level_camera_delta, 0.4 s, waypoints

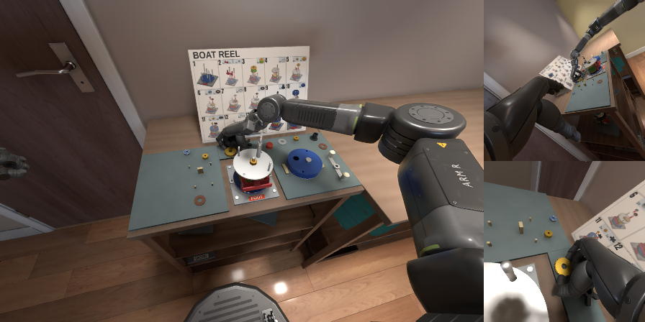R -23 454 427, -11 98 -19, -87 0 49, 22, tips 17 20 107, 17 70 108, 6 43 74, -10 40 66, -22 39 59. L -405 273 145, 40 87 31, -68 50 -53, 96, tips 15 12 123, 21 -106 124, 4 -106 125, -13 -107 122, -28 -104 102. Base. Head -13 40. Camera 458, 3 76 65, 100 -4 0

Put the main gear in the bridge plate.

R500500500500500500484t500505498i501493497m500500497r500500497l501500497 L500500500500500500500 B500500500 E499500
